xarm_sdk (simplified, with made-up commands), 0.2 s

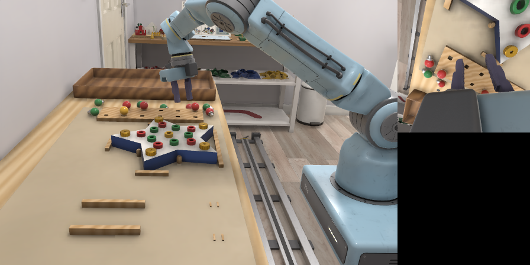R 489 -298 869, -17 18 -97, 74 68 0, 36. Base. Camera 497 737 1181, -4 -92 -38, -100 3 3
arm.set_servo_cartesian([489.5, -298.5, 868.8, -179.7, -14.2, 132.4])
arm.set_gripper_position(429)
base.move(0.0, 0.0, 0.0)

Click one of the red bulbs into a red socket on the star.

arm.set_servo_cartesian([472.5, -355.3, 863.6, -179.8, -17.0, 133.3])
